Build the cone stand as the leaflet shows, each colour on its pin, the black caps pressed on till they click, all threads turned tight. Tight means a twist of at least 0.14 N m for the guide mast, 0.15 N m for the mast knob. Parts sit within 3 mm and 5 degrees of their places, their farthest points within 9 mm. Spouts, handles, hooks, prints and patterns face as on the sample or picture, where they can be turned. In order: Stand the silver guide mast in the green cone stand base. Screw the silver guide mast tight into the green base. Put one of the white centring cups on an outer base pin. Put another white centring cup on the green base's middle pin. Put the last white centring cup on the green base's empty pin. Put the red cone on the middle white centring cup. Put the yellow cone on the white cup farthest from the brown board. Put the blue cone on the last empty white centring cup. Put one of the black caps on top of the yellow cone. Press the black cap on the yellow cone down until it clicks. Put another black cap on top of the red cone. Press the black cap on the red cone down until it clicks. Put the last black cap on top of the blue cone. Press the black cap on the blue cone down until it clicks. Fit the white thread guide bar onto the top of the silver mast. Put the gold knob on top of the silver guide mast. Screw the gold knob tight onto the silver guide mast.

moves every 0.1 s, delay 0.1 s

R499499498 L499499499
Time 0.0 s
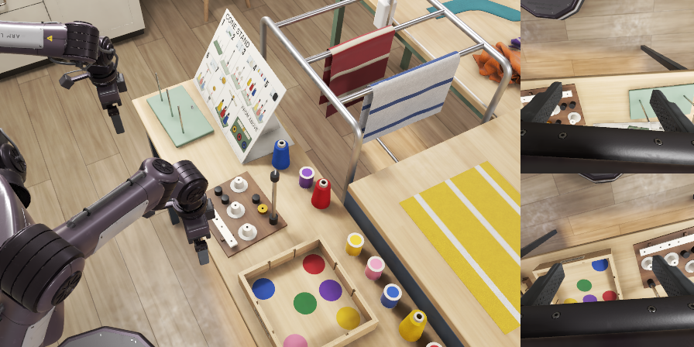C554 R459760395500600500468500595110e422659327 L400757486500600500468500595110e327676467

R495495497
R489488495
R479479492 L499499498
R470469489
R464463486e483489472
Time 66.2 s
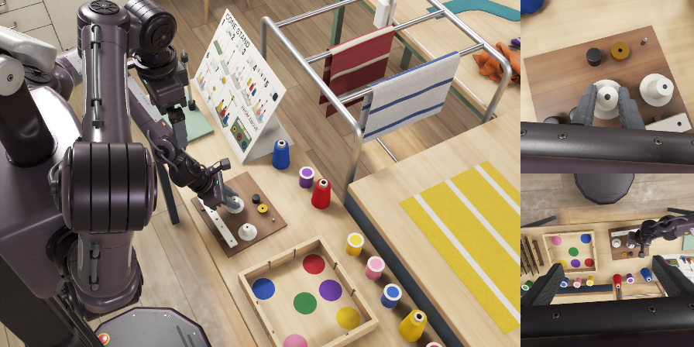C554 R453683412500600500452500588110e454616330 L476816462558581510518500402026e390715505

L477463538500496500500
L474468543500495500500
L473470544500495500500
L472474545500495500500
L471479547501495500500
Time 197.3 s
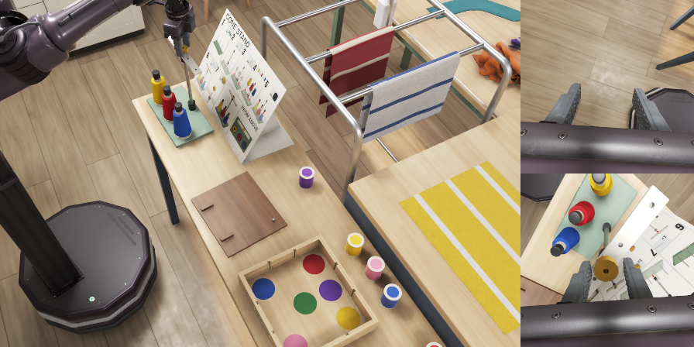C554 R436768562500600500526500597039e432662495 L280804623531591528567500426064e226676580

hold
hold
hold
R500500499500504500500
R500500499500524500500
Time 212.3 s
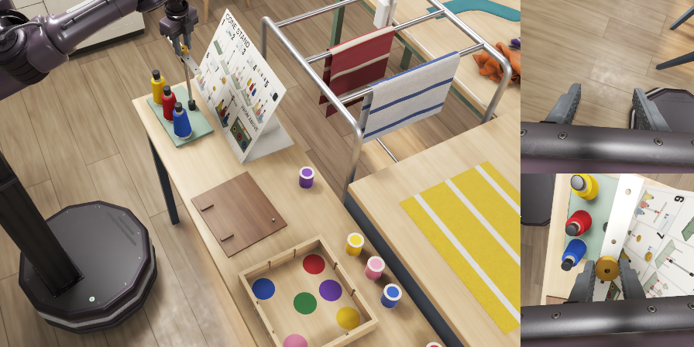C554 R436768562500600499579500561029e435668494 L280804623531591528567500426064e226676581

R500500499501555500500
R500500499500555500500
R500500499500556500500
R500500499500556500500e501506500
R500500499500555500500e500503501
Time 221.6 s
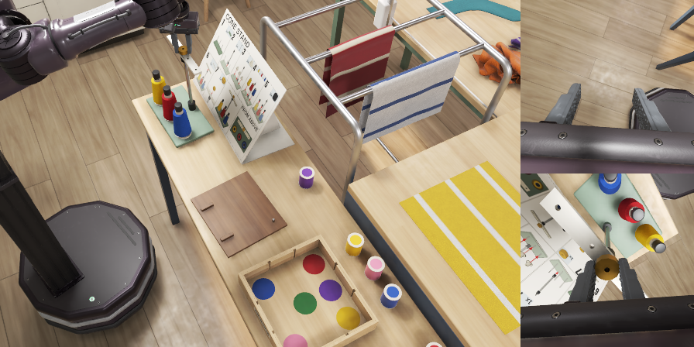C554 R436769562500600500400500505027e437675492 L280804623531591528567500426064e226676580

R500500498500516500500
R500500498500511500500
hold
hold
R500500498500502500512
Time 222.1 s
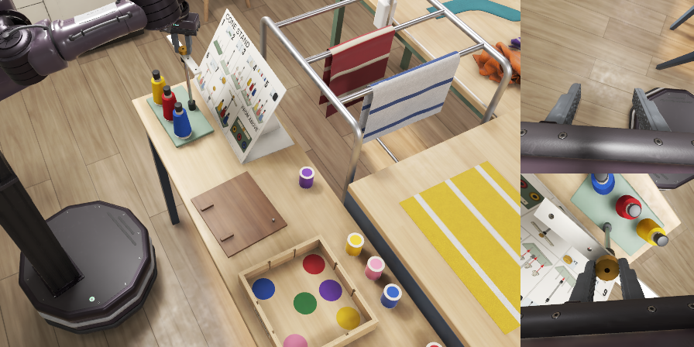C554 R436769562500600500402500519027e438676492 L280804623531591528567500426064e226676580

hold
R500500498500501500500
hold
hold
hold
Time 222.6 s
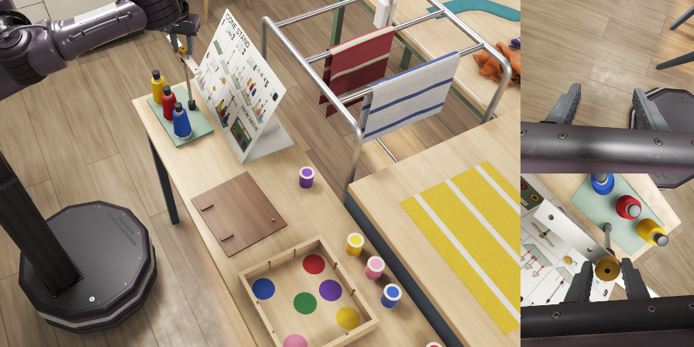C554 R436769562500600500402500520039e438676492 L280804623531591528567500426064e226676580

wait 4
R500499498
hold
hold
hold
R497489496500500500531e498488499
R492479493e497479496
R477475485e497474490
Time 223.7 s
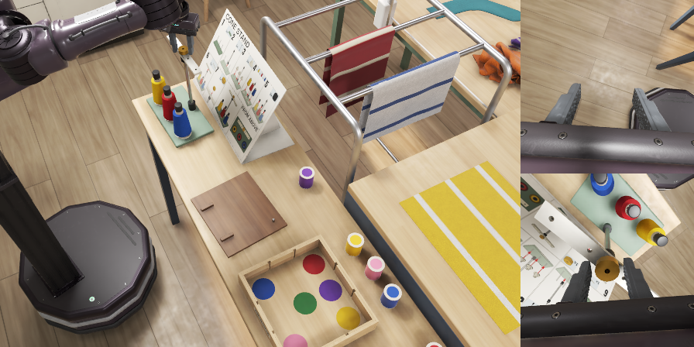C554 R435766561500600500402500520039e437672490 L281804623531591528567500426064e226676580

R461478477e498476485
R455480473e499481484
R457484473e497480487
R468489480e496484492
R479493487e498492496
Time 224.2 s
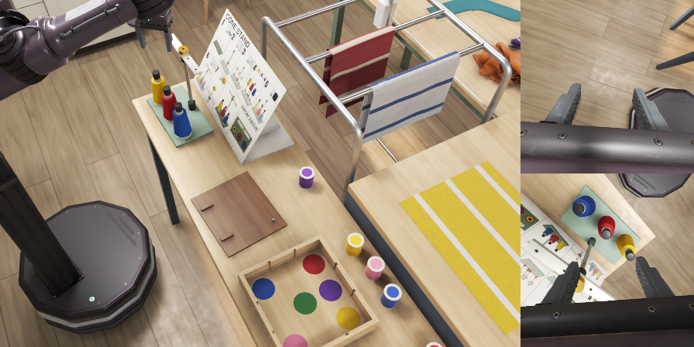C554 R415755549501600500402501520070e436660483 L280804623531591528567500426064e226676580

R490496493
hold
R500500499
hold
hold
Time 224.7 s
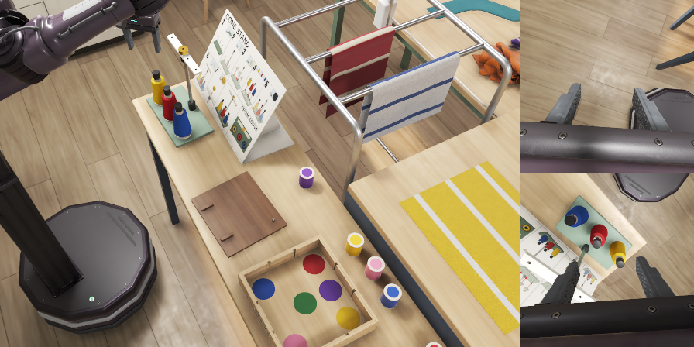C554 R411754547500600499402500521070e436660482 L281804623531591528567500426064e226676580

hold
hold
hold
hold
hold
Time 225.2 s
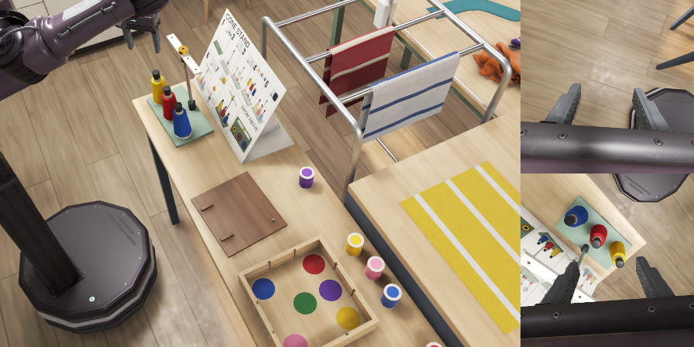C554 R411754547500600499402500520070e436660482 L280804623531591528567500426064e226676580

hold
hold
hold
hold
hold
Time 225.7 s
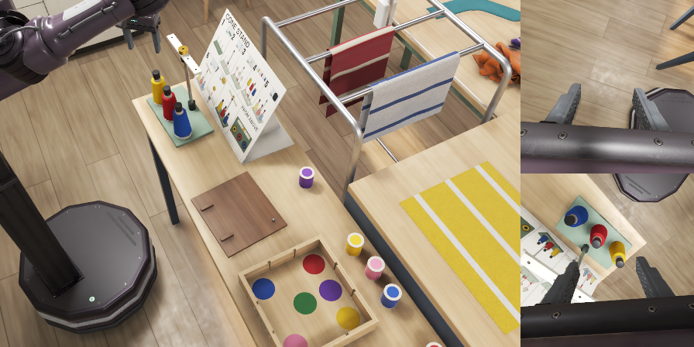C554 R411754547500600499402500520070e436660482 L280804623531591528567500426064e226676580

done
